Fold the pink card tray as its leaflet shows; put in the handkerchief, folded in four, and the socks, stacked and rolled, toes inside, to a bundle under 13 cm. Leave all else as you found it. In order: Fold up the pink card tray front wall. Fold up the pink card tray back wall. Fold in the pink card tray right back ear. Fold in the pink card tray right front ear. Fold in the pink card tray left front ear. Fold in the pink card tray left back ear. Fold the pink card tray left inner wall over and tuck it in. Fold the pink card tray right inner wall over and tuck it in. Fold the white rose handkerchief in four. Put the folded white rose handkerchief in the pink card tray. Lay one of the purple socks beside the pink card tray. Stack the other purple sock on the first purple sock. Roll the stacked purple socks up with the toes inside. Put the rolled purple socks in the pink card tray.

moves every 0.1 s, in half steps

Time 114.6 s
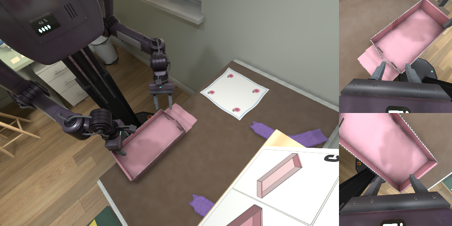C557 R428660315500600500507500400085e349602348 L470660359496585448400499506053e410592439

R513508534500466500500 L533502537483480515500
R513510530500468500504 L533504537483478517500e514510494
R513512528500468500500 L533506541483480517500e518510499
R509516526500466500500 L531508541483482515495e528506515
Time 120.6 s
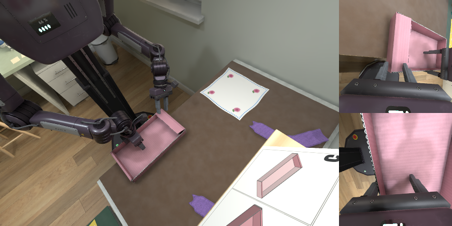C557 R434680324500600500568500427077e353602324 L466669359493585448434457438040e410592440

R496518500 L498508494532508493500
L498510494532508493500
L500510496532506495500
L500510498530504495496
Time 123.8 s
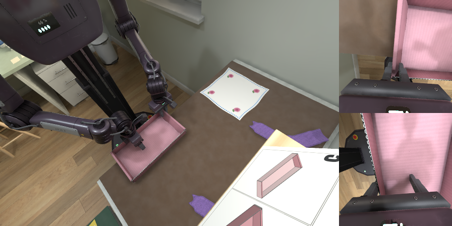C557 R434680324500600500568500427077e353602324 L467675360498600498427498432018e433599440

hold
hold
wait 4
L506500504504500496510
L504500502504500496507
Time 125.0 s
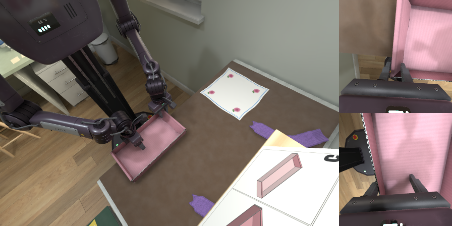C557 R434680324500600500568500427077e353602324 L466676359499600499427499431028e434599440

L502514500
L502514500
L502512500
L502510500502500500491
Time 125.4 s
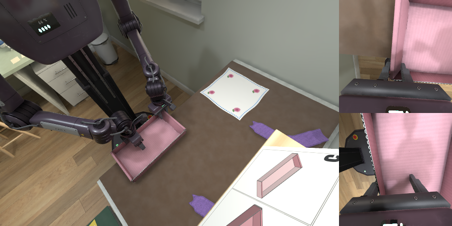C557 R434680324500600500568500427077e353602324 L466678359500600499427500431029e436599440

L504506502
L504502502500500500471
L504498502
L506496504
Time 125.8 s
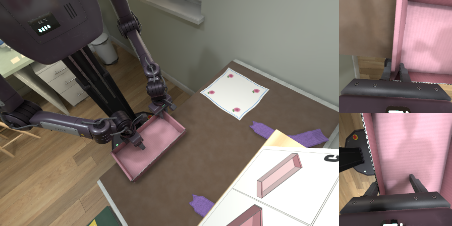C557 R434680324500600500568500427077e353602324 L466679359499600499427498432021e435599440

L506494504
L506492504
L506494502
L504492502
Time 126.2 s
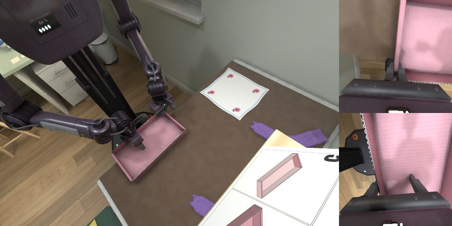C557 R434680324500600500568500427077e353602324 L467678360499600499427499432009e435599440

L504492502
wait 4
L502498502500500500504
L502502502
L502502502
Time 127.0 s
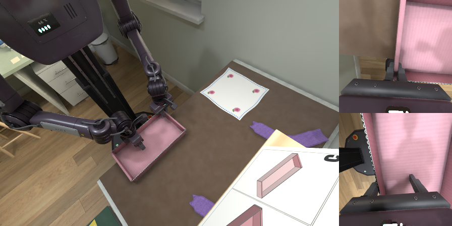C557 R435680324500600500568500427077e353602324 L468678360500600500427500432009e436599440

L502504502
L502508502
L502510502
L502512502
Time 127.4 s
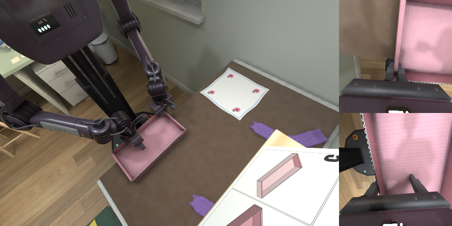C557 R435680324500600500568500427077e353602324 L468679360500600500427500432009e436599440

L502516502
L502518502
L502520502
hold
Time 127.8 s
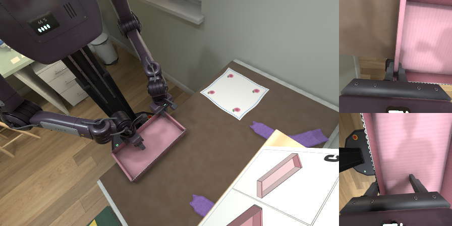C557 R435680324500600500568500427077e353602324 L468679360500600499427500432010e436599440

L502520504502498500504
hold
hold
hold
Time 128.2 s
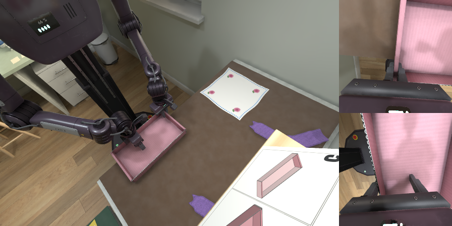C557 R435680324500600500568500427077e353602324 L468679360500600499427500432010e436599440

hold
hold
L502516504500500500515
hold
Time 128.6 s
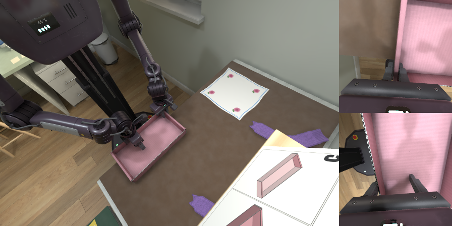C557 R435680324500600500568500427077e353602324 L468680361501600500427500432021e436599441

hold
L496510496
L496506496
L496498496
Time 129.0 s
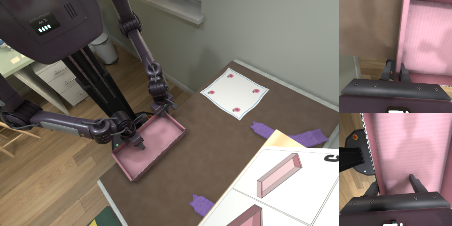C557 R435680324500600500568500427077e353602324 L468680361500600499427500432024e436599441

L496494496
L498496496
hold
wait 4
L502500498
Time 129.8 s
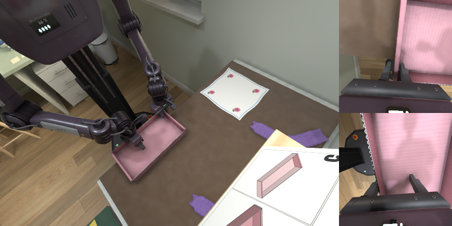C557 R435680324500600500568500427077e353602324 L468680361500600499427500432024e436599441

hold
hold
hold
L500478500
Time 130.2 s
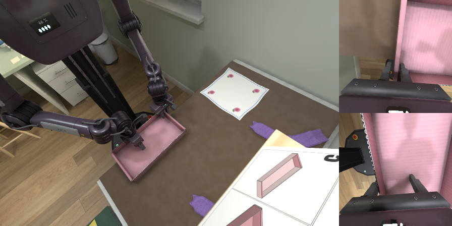C557 R435680324500600500568500427077e353602324 L468679360500600499427500432024e436599441

L500456500
L502454498
L506460492502500500476
L517464481
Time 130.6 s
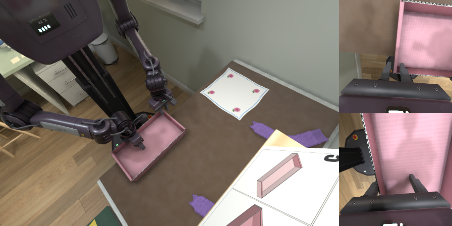C557 R435680324500600500568500427077e353602324 L469669359500600500427500432024e433599440

L529468471
L535478465
L535492461
L529510467
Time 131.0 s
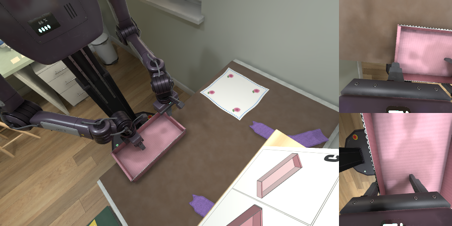C557 R435680324500600500568500427077e353602324 L476665351500600500427500432000e434602431

L521520479
L510516490
L502510496
L500508500
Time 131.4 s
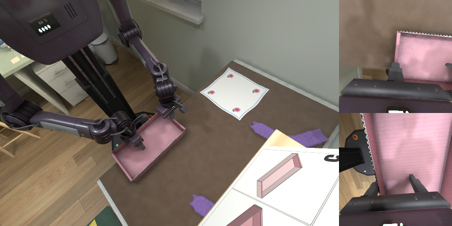C557 R435680324500600500568500427077e353602324 L478669349500600500427500432000e437603428

L500508500
L500510500
L500510500
L500512500
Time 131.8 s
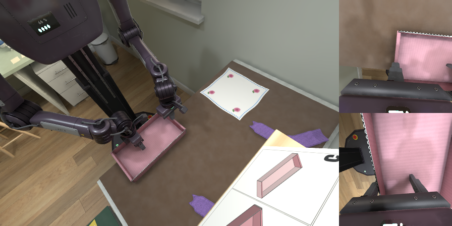C557 R435680324500600500568500427077e353602324 L478669349501600500427500432000e437603428

L500512500500500502500
hold
L500512502
hold
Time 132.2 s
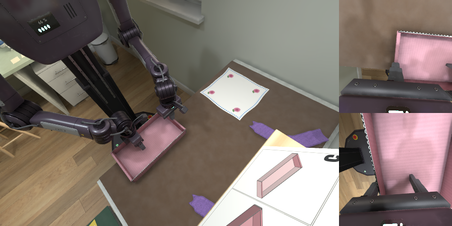C557 R435680324500600500568500427077e353602324 L478669349500600500427500432000e437603427

hold
R494504502502498502500 L500510502
R496492500500498500500 L502508500
R502488494 L506506494
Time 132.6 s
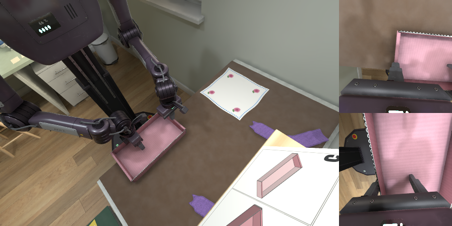C557 R434679323501600500569499428076e352602323 L479669349500600500427500432000e436603427

R512492490 L512506486
R519498483 L521506481
R525500477 L527506473
R527500471 L531506467
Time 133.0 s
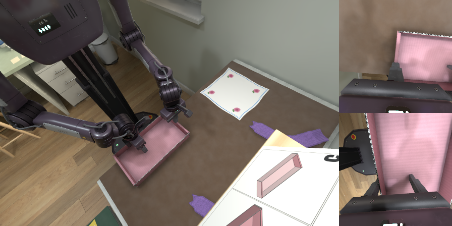C557 R439679319500600500569500428076e356603324 L483669344500600500427500432000e439604422

R529500467 L535506463
R531500467 L535506463
R531498469 L533506465
R527498473 L529506471
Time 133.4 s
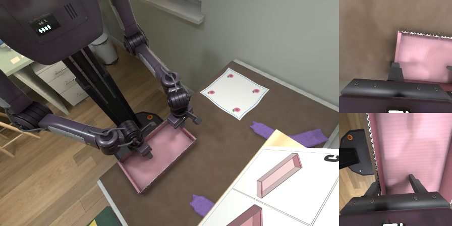C557 R445679312500600501569501428076e364602322 L490669336500600500427500432000e445604413

R521498479 L525506477
R512500486 L517506485
R506500494 L508506490
R504500498 L504506496
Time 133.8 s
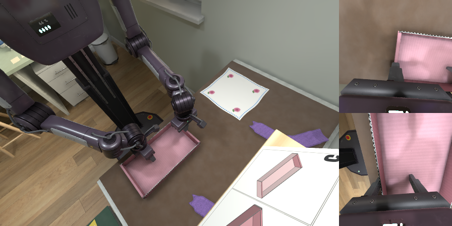C557 R448679309500600500569500428076e367602320 L494669332500600500427500432000e448604409

hold
R498500500
hold
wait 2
R500498502
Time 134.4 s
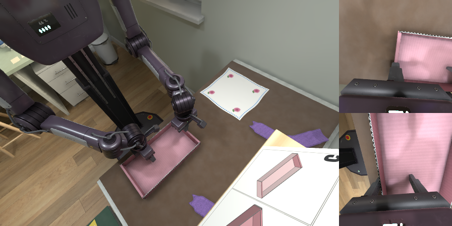C557 R448679308500600500569500428076e367601320 L494669332500600500427500432000e448604409

R498498504
hold
hold
hold
R494496506 L500494500
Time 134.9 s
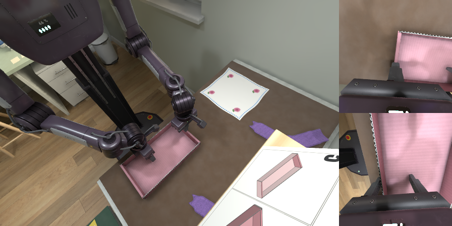C557 R448679309500600500569500428076e367602320 L494669332500600500427500432000e448604409

R488488514 L500484502500502500510
R485468516 L504480506500514500508
R488452514 L506482510500526498512
R494458510 L510486514498532498500
